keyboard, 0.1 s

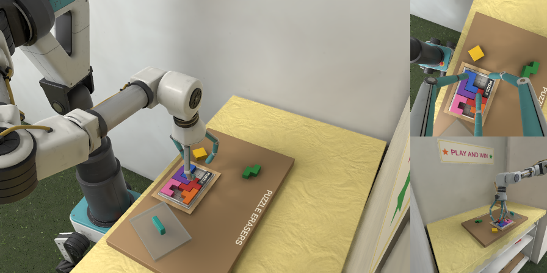R -57 730 710, 4 98 21, 76 10 -64, 58, tips 0 -35 200, 30 18 200, -31 18 200. Camera 800, -3 66 75, 100 4 0

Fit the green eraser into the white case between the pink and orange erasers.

> d21 f1 k2 q3
